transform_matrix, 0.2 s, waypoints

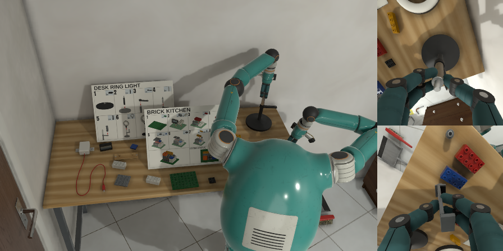R 379 -81 109, 9 18 -98, -86 51 2, 0, tips 0 -7 145, 12 8 146, -12 8 146. L 641 84 203, -3 -1 -100, 100 -8 -2, 7, tips 0 12 145, 12 -12 145, -12 -12 146. Base. Camera -1043 156 1416, 73 15 -67, 22 -97 3
right matrix: -0.499 -0.862 0.086 0.379 -0.843 0.506 0.182 -0.081 -0.201 0.018 -0.979 0.109; gripper: 0.000; thumb: 0.000 -0.007 0.145; index: 0.012 0.008 0.146; middle: -0.012 0.008 0.146
left matrix: 0.083 0.996 -0.025 0.641 0.996 -0.083 -0.013 0.084 -0.015 -0.024 -1.000 0.203; gripper: 0.007; thumb: 0.000 0.012 0.145; index: 0.012 -0.012 0.145; middle: -0.012 -0.012 0.146
base: 0.000 0.000 0.000

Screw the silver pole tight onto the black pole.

right matrix: -0.499 -0.862 0.086 0.379 -0.843 0.506 0.183 -0.081 -0.201 0.018 -0.979 0.109; thumb: 0.000 0.018 0.130; index: 0.012 -0.016 0.132; middle: -0.012 -0.016 0.132
left matrix: 0.346 0.938 -0.028 0.641 0.938 -0.346 -0.006 0.083 -0.015 -0.024 -1.000 0.205; gripper: 0.000; thumb: 0.000 -0.012 0.133; index: 0.012 0.007 0.137; middle: -0.012 0.010 0.136
